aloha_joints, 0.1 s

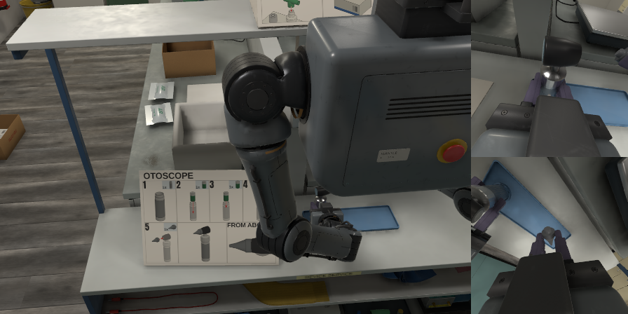R joints -2 10 -27 96 -9 -90 -19, 386 -139 147, 7 -12 -99, 82 -55 12, 23. L joints -11 -6 -51 57 49 9 18, 358 -13 79, 91 -4 -41, -4 -100 0, 33. Torso joints 679. Base. Camera -581 321 1077, 78 -5 -63, -8 -100 -2
[-0.192, -0.111, -0.885, 0.996, 0.852, 0.151, 0.312, 0.35, -0.030, 0.171, -0.479, 1.681, -0.150, -1.571, -0.335, 0.25, 0.679, 0.000, 0.000, 0.000]

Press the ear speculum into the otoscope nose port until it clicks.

[-0.192, -0.111, -0.886, 0.997, 0.853, 0.152, 0.312, 0.00, -0.007, 0.150, -0.512, 1.677, -0.268, -1.635, -0.475, 0.01, 0.679, 0.000, 0.000, 0.000]
